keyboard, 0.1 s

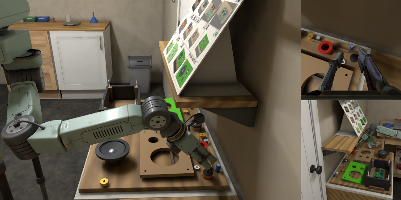R 168 496 624, 62 75 23, 35 0 -94, 42. Base. Camera 590, 0 44 90, 100 0 0

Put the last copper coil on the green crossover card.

> d1 f2 s1
